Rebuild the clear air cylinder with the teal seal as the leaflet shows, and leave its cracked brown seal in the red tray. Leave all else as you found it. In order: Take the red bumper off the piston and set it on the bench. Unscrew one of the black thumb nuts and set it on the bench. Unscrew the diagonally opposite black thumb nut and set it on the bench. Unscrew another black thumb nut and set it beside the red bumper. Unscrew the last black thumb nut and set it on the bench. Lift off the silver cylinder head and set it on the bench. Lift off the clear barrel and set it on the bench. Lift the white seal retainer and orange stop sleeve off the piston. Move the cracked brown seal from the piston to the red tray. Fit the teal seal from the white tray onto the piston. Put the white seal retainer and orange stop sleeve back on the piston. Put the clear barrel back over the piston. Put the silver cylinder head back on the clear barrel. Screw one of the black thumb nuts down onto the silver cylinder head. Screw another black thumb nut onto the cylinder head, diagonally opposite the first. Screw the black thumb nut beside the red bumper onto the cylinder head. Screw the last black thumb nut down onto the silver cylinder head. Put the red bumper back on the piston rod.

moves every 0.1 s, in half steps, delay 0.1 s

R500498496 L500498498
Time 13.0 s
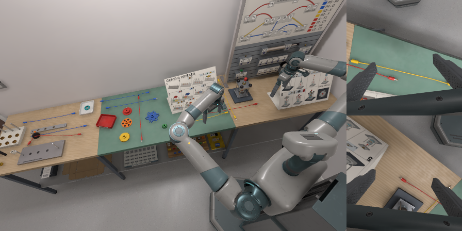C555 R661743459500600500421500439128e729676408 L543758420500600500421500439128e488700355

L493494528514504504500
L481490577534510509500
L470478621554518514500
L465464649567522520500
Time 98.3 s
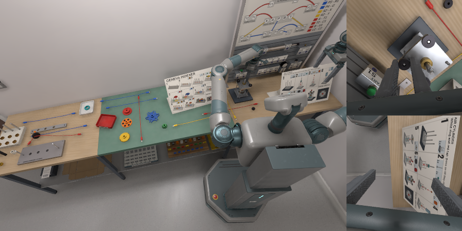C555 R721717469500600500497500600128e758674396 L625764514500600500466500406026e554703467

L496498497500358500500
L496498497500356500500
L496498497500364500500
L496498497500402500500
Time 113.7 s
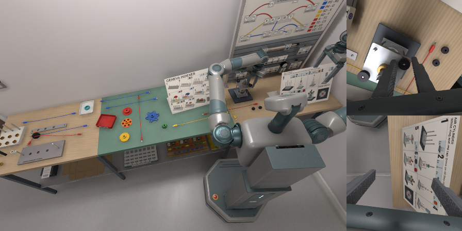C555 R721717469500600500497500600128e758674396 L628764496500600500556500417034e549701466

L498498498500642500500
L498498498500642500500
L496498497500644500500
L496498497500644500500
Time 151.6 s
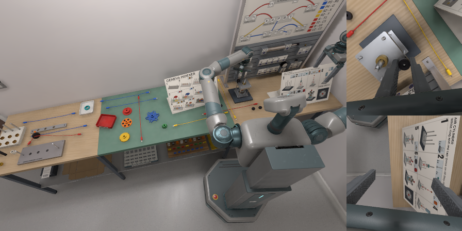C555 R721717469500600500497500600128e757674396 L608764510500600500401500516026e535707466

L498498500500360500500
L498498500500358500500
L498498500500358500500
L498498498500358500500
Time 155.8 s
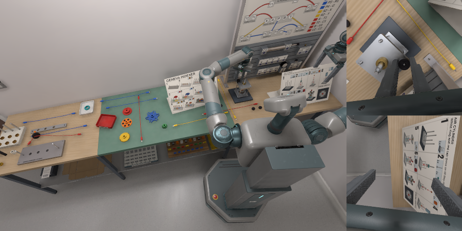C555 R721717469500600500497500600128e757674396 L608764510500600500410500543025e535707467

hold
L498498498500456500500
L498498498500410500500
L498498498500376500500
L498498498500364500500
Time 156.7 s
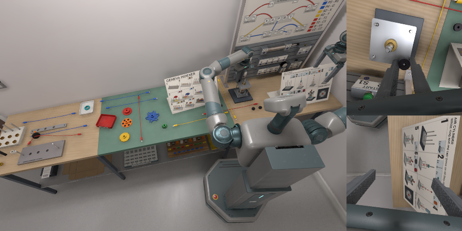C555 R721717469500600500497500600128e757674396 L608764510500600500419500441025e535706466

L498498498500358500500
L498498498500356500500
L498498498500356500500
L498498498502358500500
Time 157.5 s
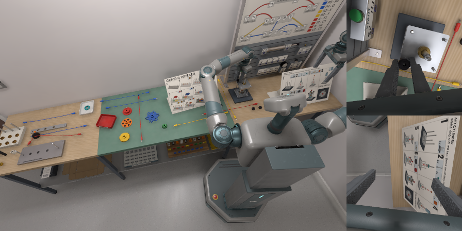C555 R721717469500600500497500600128e757674396 L608764510500600500561500421025e535703466

L498498498502478500509
hold
hold
L496498497500508500500
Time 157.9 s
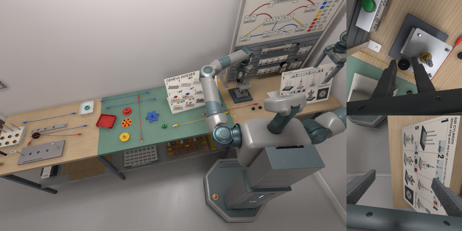C555 R721717469500600500497500600128e757674396 L608764510500600500572500431034e535702466

L496498497500546500500
L498498498500588500500
L498498498500622500500
L498498498500636500500
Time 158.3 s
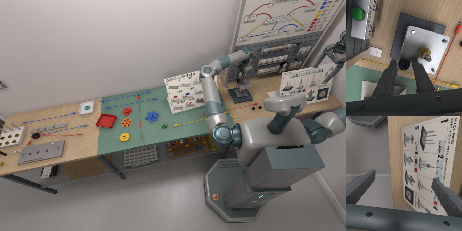C555 R721717469500600500497500600128e757674396 L608764510500600500550500413034e535703466

L498498498500640500500
L498498498500642500500
L498498498500642500500
L498498500500642500500
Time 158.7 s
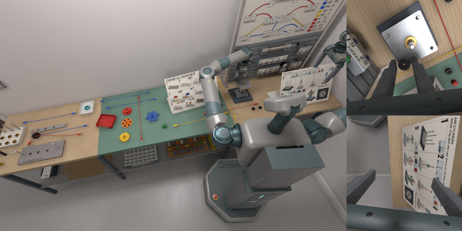C555 R721717469500600500497500600128e757674396 L608764510500600500473500404034e535705466

L498498500500642500500
L498498498500642500500
L498498498500642500500
L498498498500642500500
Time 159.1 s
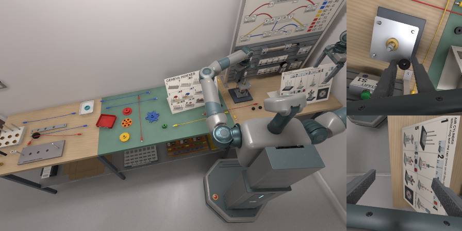C555 R721717469500600500497500600128e757674396 L608764510500600500407501462034e535707467

L498498498500642500500
L496498497502634502500
L496498497502598502500
hold
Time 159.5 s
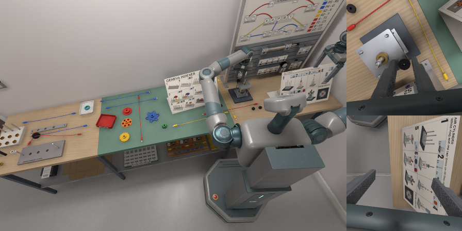C555 R721717469500600500497500600128e757674396 L608764510500600500404500529034e535708467

L498498498500522500500
hold
hold
L498498498500500500466
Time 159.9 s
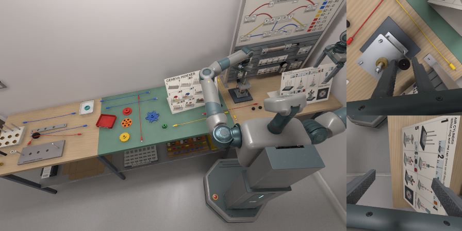C555 R721717469500600500497500600128e757674396 L608764510500600500410500544034e535708467

hold
hold
hold
L498498498500492500500
L498498498500454500500e504492499
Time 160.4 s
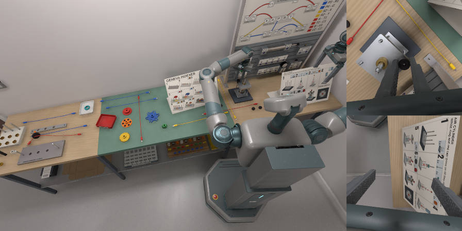C555 R721717469500600500497500600128e757674396 L608764510500600500410500543026e535708467

L498498498500412500500
L498498498500378500500
L498498498500364498500
L498498498500360498500
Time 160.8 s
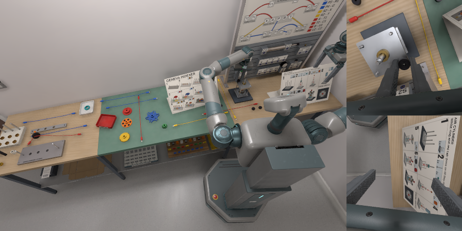C555 R721717469500600500497500600128e757674396 L608764510500600500401500487026e535706466

L498498498500358498500
L498498498500358500500
L498498498500358500500
L498498498500358498500
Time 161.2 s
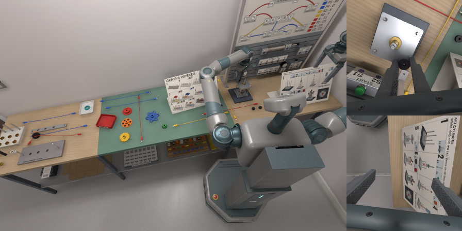C555 R721717469500600500497500600128e757674396 L608764510500600500433500426026e535705466

L498498498502358498500
L498498498502358500500
L498498498500358500500
L498498498500358500500
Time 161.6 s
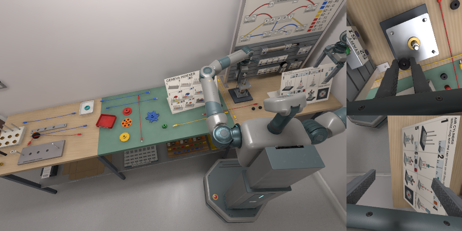C555 R721717469500600500497500600128e757674396 L608764510500600500507500400026e535704466

L498498498502364500500
L498498498502402500500
L498498498502446500510
L498498498502478500508
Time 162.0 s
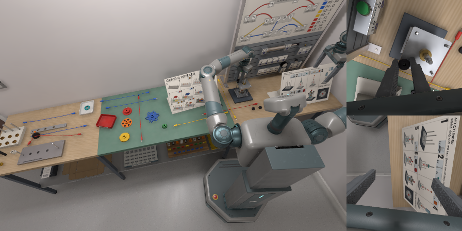C555 R721717469500600500497500600128e757674396 L608764510500600500569500427026e535703466

hold
hold
hold
hold
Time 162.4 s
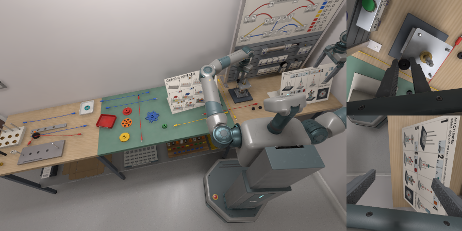C555 R721717469500600500497500600128e757674396 L608764510500600500573500431031e535702466

L498498498500508500500
L498498498500546500500
L496498497500588500500
L496498497500622500500
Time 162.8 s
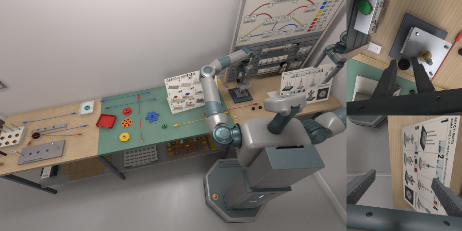C555 R721717469500600500497500600128e757674396 L608764510500600500557500418034e535703466

L496498499500636500500
L498498500500640500500
L498498498500642500500
L498498498500642500500
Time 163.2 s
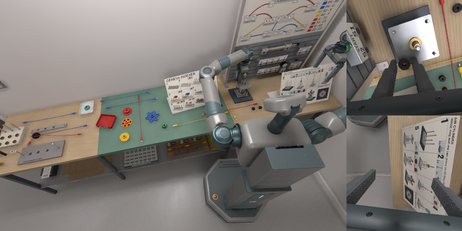C555 R721717469500600500497500600128e757674396 L608764510500600500493500400034e535704466

L498498498500642500500
L498498498500642500500
L498498498500642500500
L498498498500642500500
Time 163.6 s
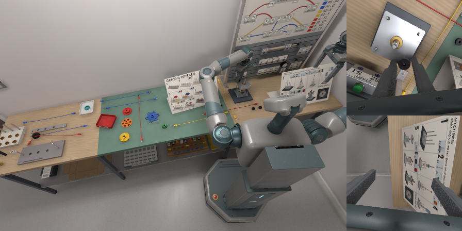C555 R721717469500600500497500600128e757674396 L608764510500600500417500444034e535706466

L498498498500642500500
L498498498500642500500
L498498498500634500500
L498498498502598500500
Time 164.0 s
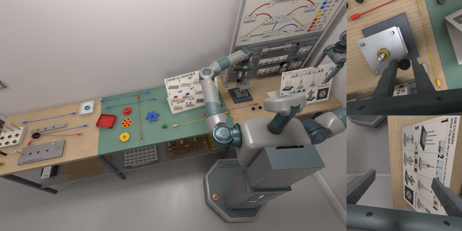C555 R721717469500600500497500600128e757674396 L608764510500600500402500521034e535708467

hold
hold
L496498497500506500500
hold
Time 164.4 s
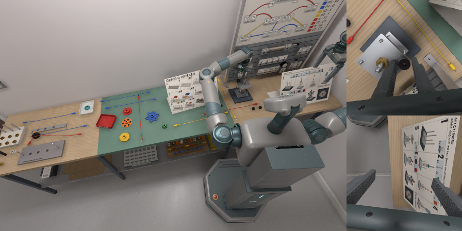C555 R721717469500600500497500600128e757674396 L608764510500600501410500543034e535708467

L498498498500500500466
L498498498
hold
L498498498500500500500
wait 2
L498498498500456500500e504492499
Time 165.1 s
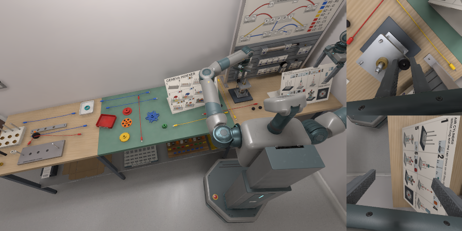C555 R721717469500600500497500600128e757674396 L608764510500600500410500543026e535708467

L498498498500410500500
L498498498500374500500
L498498498500362500500
L498498498500360500500
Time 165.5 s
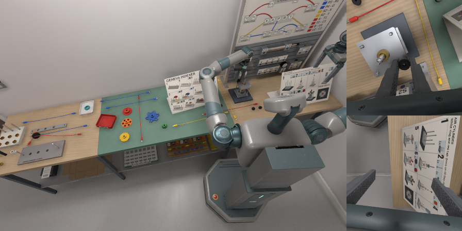C555 R721717469500600500497500600128e757674396 L608764510500600500401500487026e535706466

L498498498500358500500
L498498498500358500500
L498498498500358498500
L498498498500358498500
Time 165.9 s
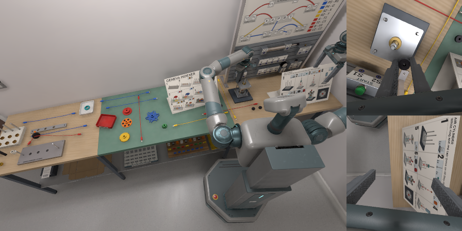C555 R721717469500600500497500600128e757674396 L608764510500600500441500419026e535705466

L498498498500358498500
L498498498500358500500
L498498498500358500500
L498498498500358500500
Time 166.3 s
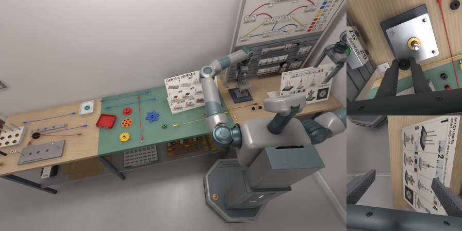C555 R721717469500600500497500600128e757674396 L608764510500600500507500400026e535704466

L496498497500364498500
L496494497502402498500
L496490497
L498490498500480500500
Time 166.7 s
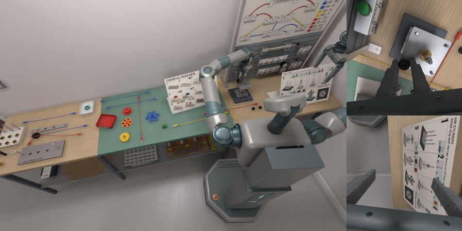C555 R721717469500600500497500600128e757674396 L608763510500600501570500429026e535702466

hold
hold
hold
L496476497
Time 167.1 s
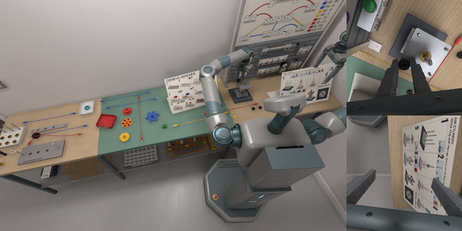C555 R721717469500600500497500600128e757674396 L608763510500600500572500431026e535702466

L494460491500504500500
L481468460500518500500
L464496422500536500500e437492490
L450530392500550500500
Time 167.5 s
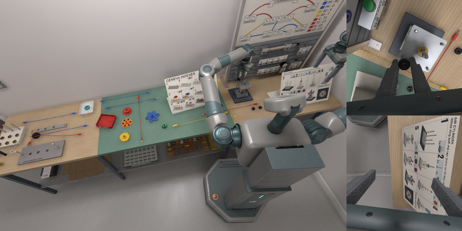C555 R721717469500600500497500600128e757674396 L607759507500600500568500427026e534700465

L441550376500558500500
L438564370498562500500
L439570366498564500500
L441572366496566501500
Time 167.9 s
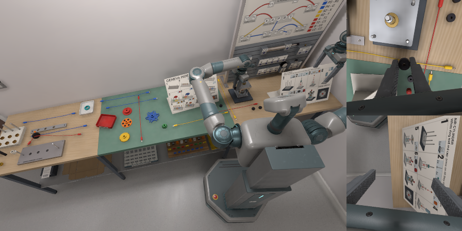C555 R721717469500600500497500600128e757674396 L598767488500600502542501409026e518702463

L441572366498566502500
L439572366498564502500
L439572366498564502500
L442570370498560502500e443546479
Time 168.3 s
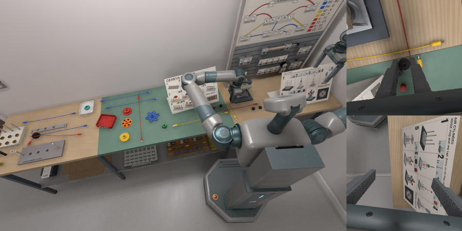C555 R721717469500600500497500600128e757674396 L587780464500600502502502400026e502711458

L448570382498556500500e453546479
L459570408498544500500e464546485
L472570437496530499500
L483564464498516500500
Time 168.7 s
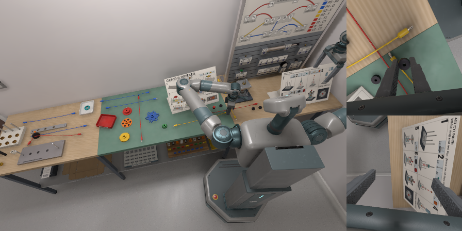C555 R721717469500600500497500600128e757675396 L580790449500600501477501403026e497717456

L492560480498508500500
L496540491
L497520495500502500513
L498506498
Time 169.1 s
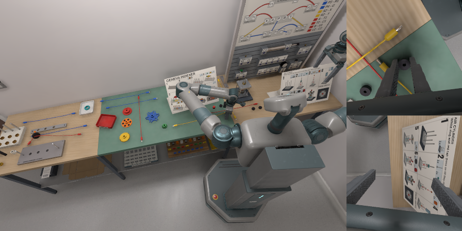C555 R721717469500600500497500600128e757674396 L579799446500600500472500404026e495724455

hold
hold
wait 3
L498478500
L500456502500502500506
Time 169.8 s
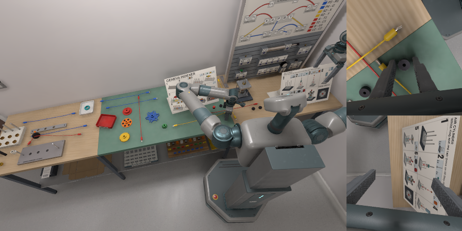C555 R721717469500600500497500600128e757674396 L579800446500600500471500404039e495725455

L513426519500510500500
L527408538500524500515
L545398564500538500500
L556398580500550500511
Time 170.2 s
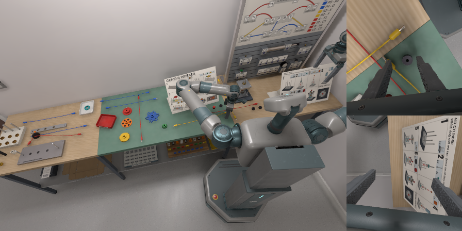C555 R721717469500600500497500600128e757674396 L581790449500600500467500406056e496718456

L561398592500556500500
L567398597500558500511
L567398597502558500500e575444521
L567400597502558500511e580448520
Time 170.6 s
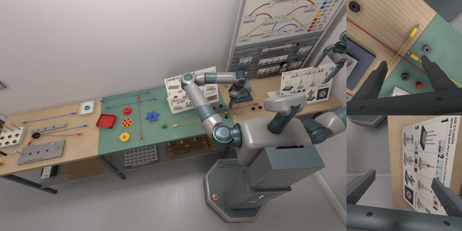C555 R721717469500600500497500600128e757674396 L592772465500600499437500422078e509706460

L568404599502560500500e586454519
L570410601502560500512e594460519
L574426608502560498500e602472518
L578444613502560498508e609480515
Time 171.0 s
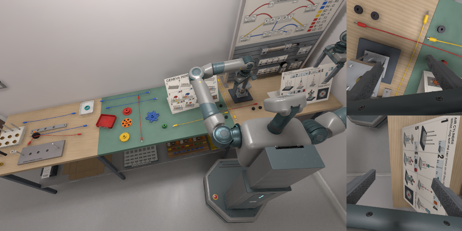C555 R721717469500600500497500600128e757674396 L602758480500600499417499444101e520700463

L574472610502556498500
L568496599502548500500
L547522570504534501500
L526538542504520501500
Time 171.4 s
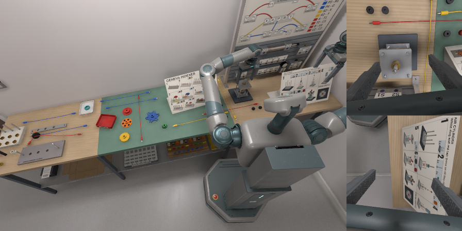C555 R721717469500600500497500600128e757674396 L615751498500600499404500473109e537698465

L509534518
hold
L498506500502500498500
hold
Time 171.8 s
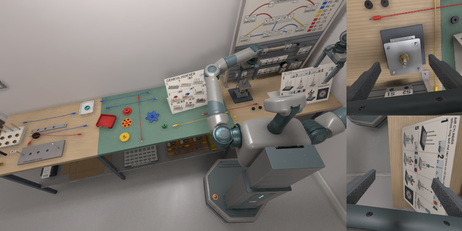C555 R721717469500600500497500600128e757674396 L618756503500600500402499482109e543701466

hold
hold
L498524500
L498546500
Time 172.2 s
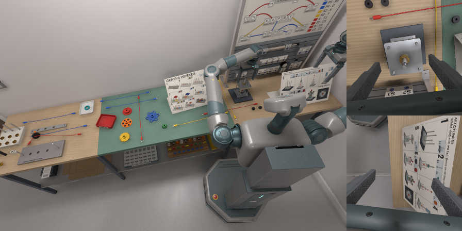C555 R721717469500600500497500600128e757674396 L618757503500600500402500481109e542702466

L498566498
L496568497
L498548498
L496526497
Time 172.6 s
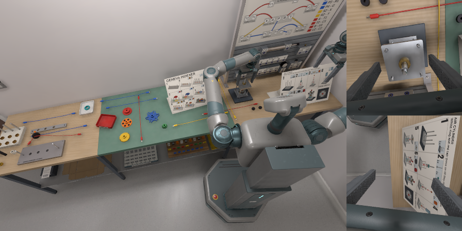C555 R721717469500600500497500600128e757674396 L618766504500600500402500481109e542707467

hold
hold
hold
L498498498500500500460
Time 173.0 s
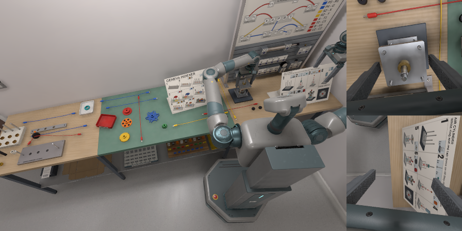C555 R721717469500600500497500600128e757675396 L618769503500600500402500481109e541709467

L498498498500500500460
L498498498500500500460
L498498498500500500490
L498498498500500500490
L498498498500500500490
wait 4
L498474498
L498450498
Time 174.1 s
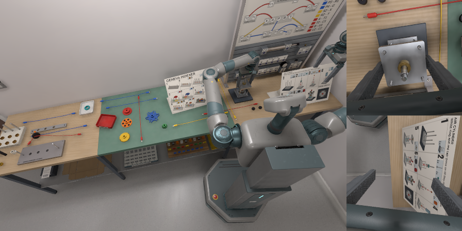C555 R721717469500600500497500600128e757675396 L618769503500600500402500481092e541709467

L498422498
L499404496
L498398498
L499396494
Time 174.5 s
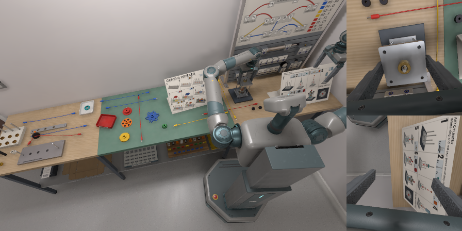C555 R721717469500600500497500600128e757674396 L618758503500600500402500481092e543701466

L498404481
L496416458e495438485
L493454419e471446484
L490498384e453468489
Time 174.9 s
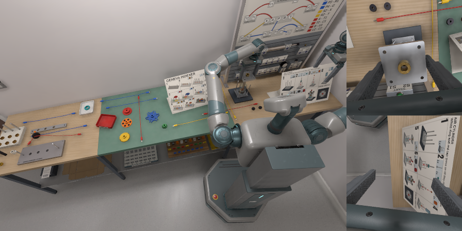C555 R721717469500600500497500600128e757674396 L618743500500600500402500481092e541691464

L491550370e449506498
L491586372e458536506
L493616380e465558511
L494628387e475568513
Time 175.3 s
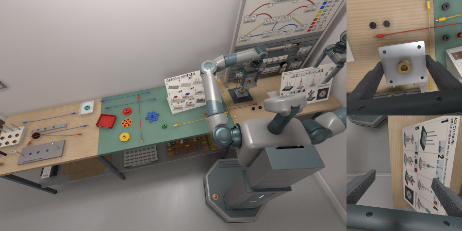C555 R721716469500600500497500600128e757674396 L618749483500600502402500481092e535691463

L493634391e487572514
L493632393e495574513
L494630397e502574513
L494624405e506578511
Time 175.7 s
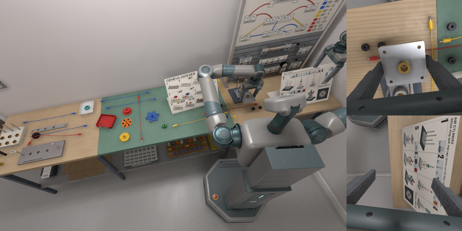C555 R721717469500600500497500600128e757674396 L617771465500600501402500481092e532702465

L494610425e511568508
L496594448
L498578471
L497564485
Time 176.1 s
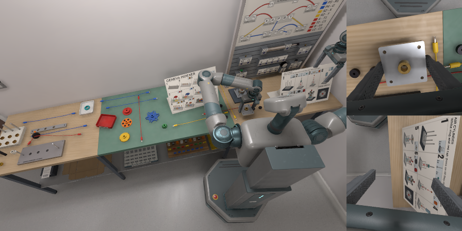C555 R721717469500600500497500600128e757675396 L616790452500600501402500481092e533714467

L498542491
L499522496500500500518
hold
hold
